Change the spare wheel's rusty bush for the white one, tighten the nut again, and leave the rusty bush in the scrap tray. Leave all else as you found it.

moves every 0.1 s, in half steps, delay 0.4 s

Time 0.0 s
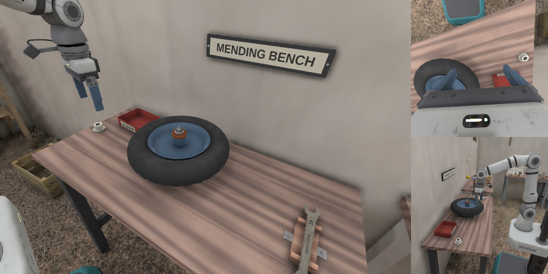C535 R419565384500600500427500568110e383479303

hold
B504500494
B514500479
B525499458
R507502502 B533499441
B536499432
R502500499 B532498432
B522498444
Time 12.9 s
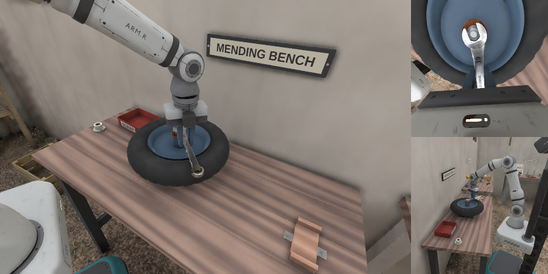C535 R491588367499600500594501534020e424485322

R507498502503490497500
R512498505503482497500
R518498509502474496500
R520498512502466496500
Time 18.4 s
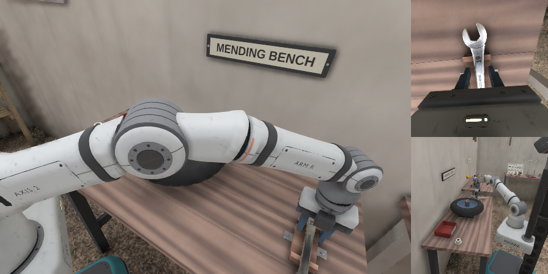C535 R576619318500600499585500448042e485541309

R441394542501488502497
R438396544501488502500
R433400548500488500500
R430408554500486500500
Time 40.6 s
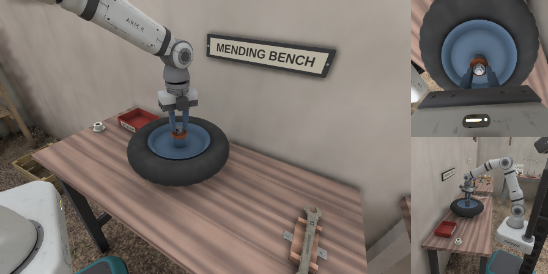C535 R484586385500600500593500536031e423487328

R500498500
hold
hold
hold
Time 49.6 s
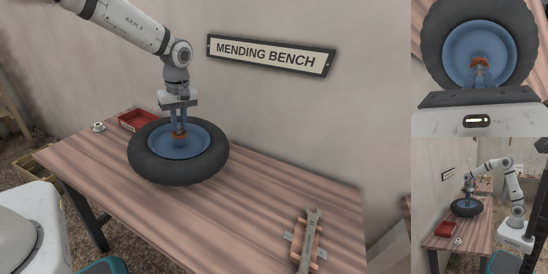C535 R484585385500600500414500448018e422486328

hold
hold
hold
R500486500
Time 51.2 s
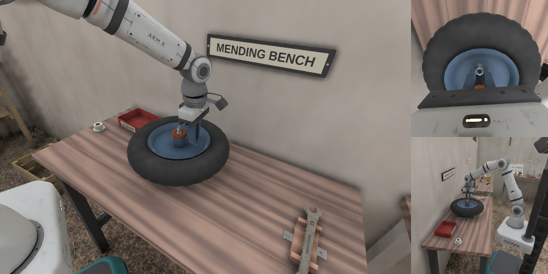C535 R497594379500600500456500410018e431490330

hold
hold
R500500500
hold
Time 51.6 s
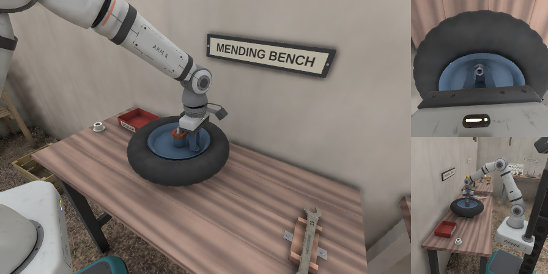C535 R498600379500600500456500410018e434492331

hold
hold
R500500500500500500518
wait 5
R500494500500500500514
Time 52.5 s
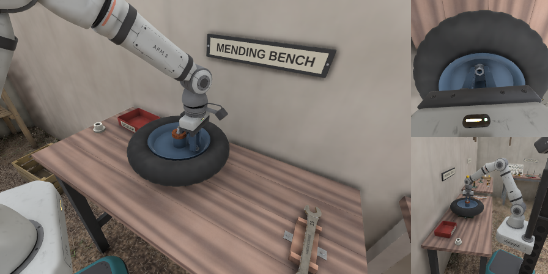C535 R497600379500600500456500410024e434492331

R500482500
R493470504500500500516
R479468510
R463470518500500500506
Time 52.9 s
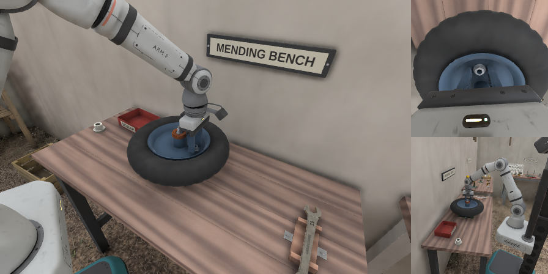C535 R498600379500600500456500410036e434492331

R450478524
R448484525500500500495
R457494521
R470498515
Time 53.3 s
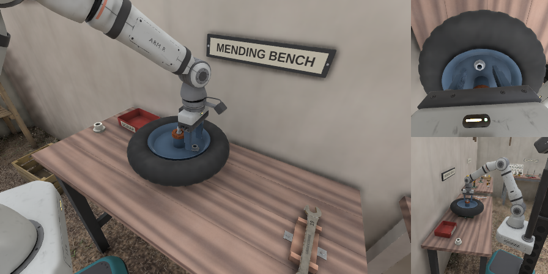C535 R496595379500600500456500410061e431490330

hold
R496498501
R500500500500500500460
R500500500500500500460
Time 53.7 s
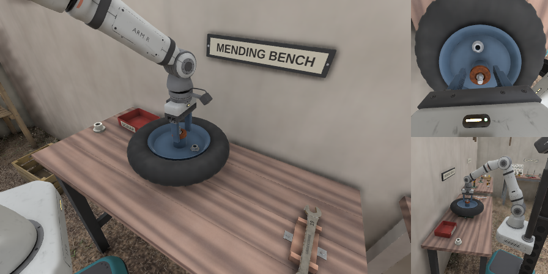C535 R486591384501600500456500410060e425488330

R500500500500500500460
R500500500500500500490
R500500500500500500490
R500500500500500500490
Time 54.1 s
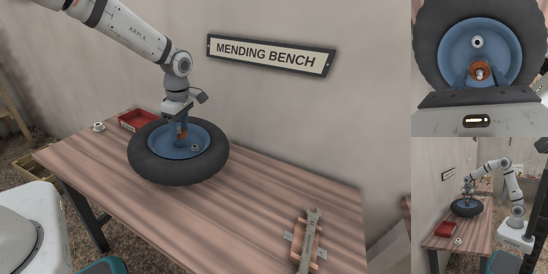C535 R484591385500600500456500410051e424487330

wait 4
R500496500500536500500
R500490500501562502500
R500488500501516502500
R500486500500450500500
R498486501499414498500
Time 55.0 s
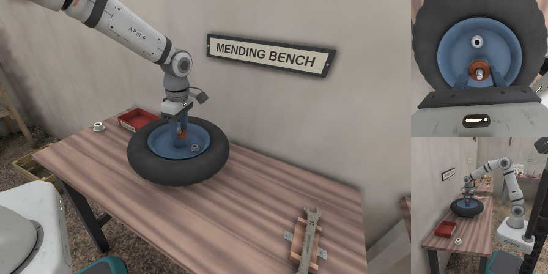C535 R484591385500600500454500411049e424487330

R498486501502420499500
R500488500502482499500
R500488500501550502500
R500488500500586500500
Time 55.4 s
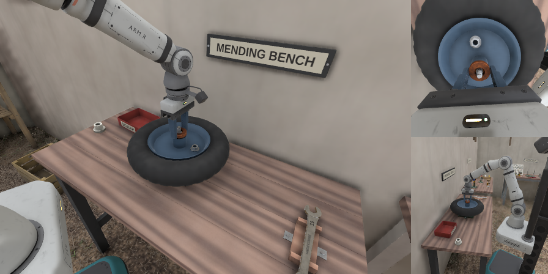C535 R484590385500600500457500410049e424487330

R500488500500582500500
R500488500500518500500
R500488500500448500500
R500488500502414499500
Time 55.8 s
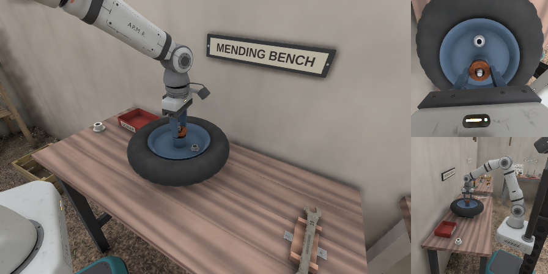C535 R484588385499600500456500410049e423487329

R498490501502420499500
R500490500500482500500
R500492500500544500500
R500496500500548500500
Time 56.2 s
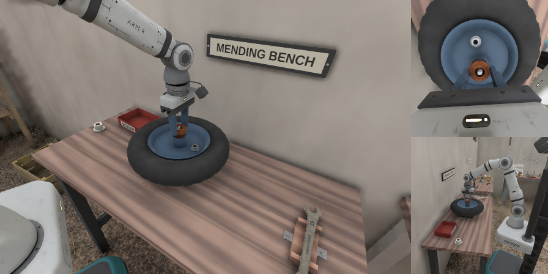C535 R484587385500600500457499410049e423487329

hold
R500500500500504500500
hold
hold
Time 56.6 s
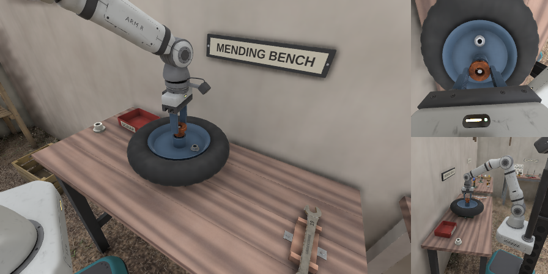C535 R484585385500600500460500408049e422486328

R498474501
R494450502500502500500
R473434512500514500500
R448434523500528500500
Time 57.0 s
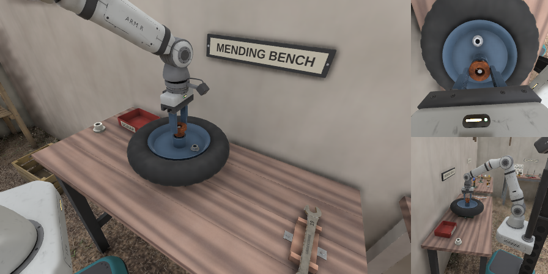C535 R484585385500600500456500410049e422486328

R418444536500542500500
R397458548500554500500
R391472563501560502500
R393482575501562502500
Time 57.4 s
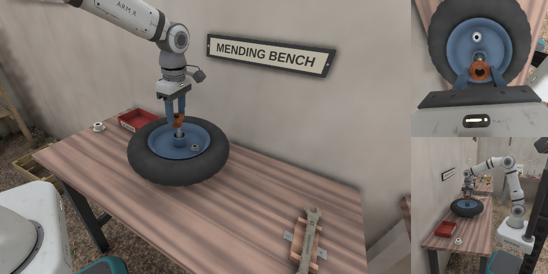C535 R480575387500600500450500413049e419485326

R402496585500562503500
R411510593500560503500
R424532599501556502500
R434550598500552500500
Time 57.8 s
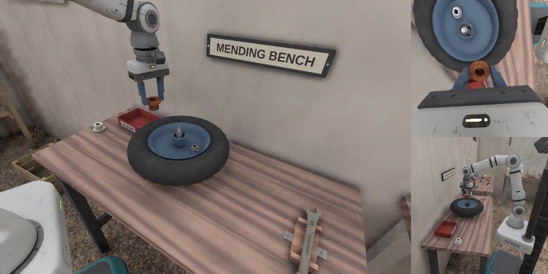C535 R459567398501600500421501439049e410482324

R442568596500546500500
R452582595501542502500
R458588590501538502500
R463590586501536502500
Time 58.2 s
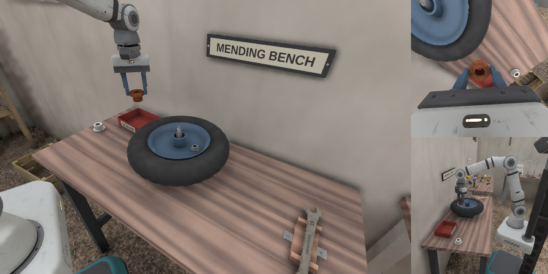C535 R441571417500600500403500477049e407484333

R470584575502532499500
R475576560502526499500
R486558536501514502500
R496542514501506502500
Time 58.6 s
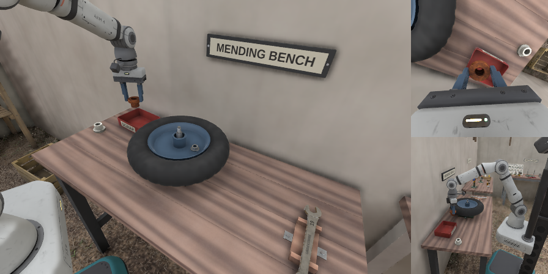C535 R431587437500600499400500507049e407493352

R503522500
hold
hold
R500498500
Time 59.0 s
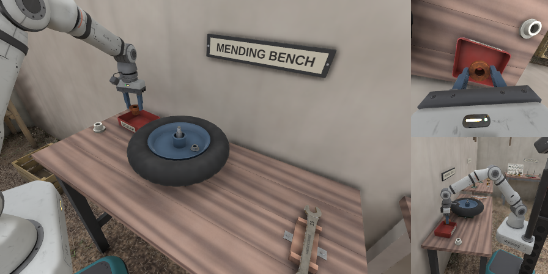C535 R426602447500600500403500522049e407503365

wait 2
R500516500
R499536498
R499550498
R500550500
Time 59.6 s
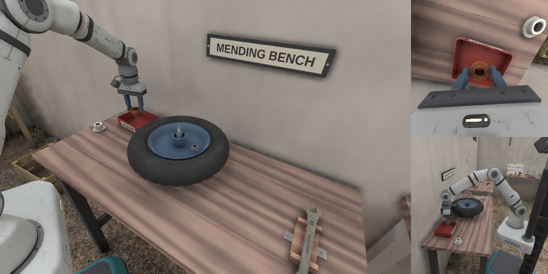C535 R427604447500600500403500523049e408504366

R500540500
R500528500
R499518498
R499514498
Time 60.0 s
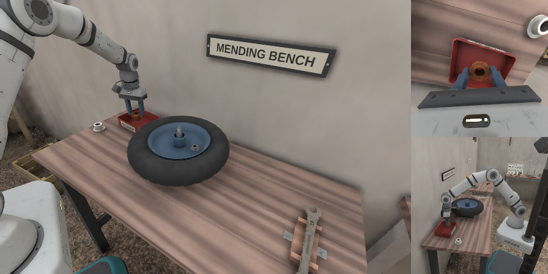C535 R427610447500600500403500523049e408506368

R500508500
hold
hold
R500500500
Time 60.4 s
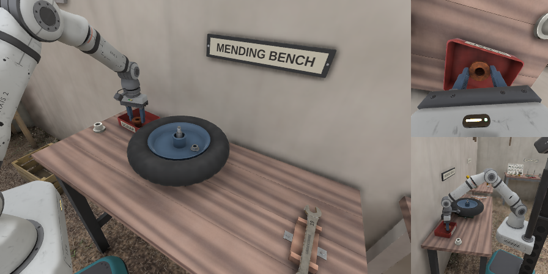C535 R426618447500600500403500523049e409509371

hold
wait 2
R500498500
hold
hold
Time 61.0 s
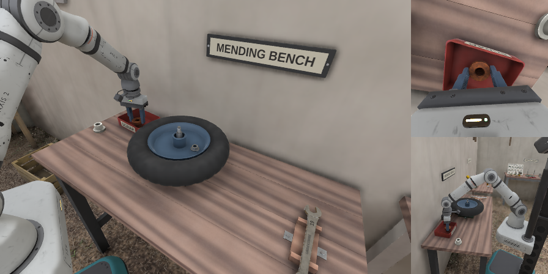C535 R426618447500600500403500523049e409509371

hold
R500500500500500500517
hold
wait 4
R500494500
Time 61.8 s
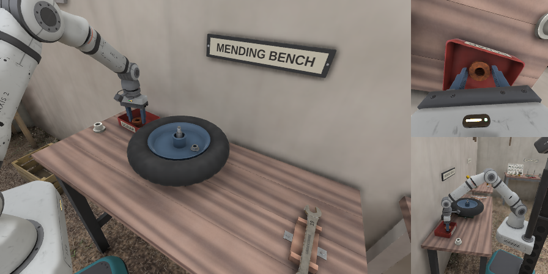C535 R426618447500600500403500523061e409509371

R500478500
R497458500499498498500
R488446495493490498500
R475448492485480497497
R458468488473466496500
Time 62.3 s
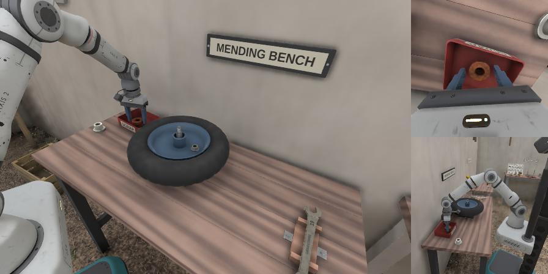C535 R426617447500600500403500523066e409509371

R445490484464454494500
R436502483458448494500
R435502482458448494497
R438500482458448491500
